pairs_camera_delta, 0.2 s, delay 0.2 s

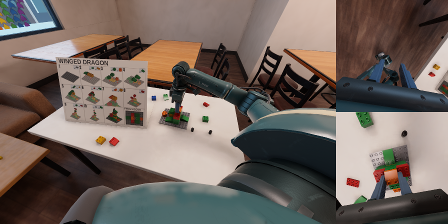R 55 -21 626, 0 73 68, -29 66 -70, 30. L -431 194 171, 0 72 69, 10 -69 72, 40. Base. Head -30 44. Camera 504, 0 -72 -69

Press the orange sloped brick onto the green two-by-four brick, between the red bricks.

R: position x=+1 y=+1 z=+2 rotation rx=+0.0 ry=+0.0 rz=+0.0 grip=-30 | L: position x=+0 y=+0 z=+0 | base forward=+0 left=+0 turn_left=+0.0 | head pan=+0.1 tilt=+0.0
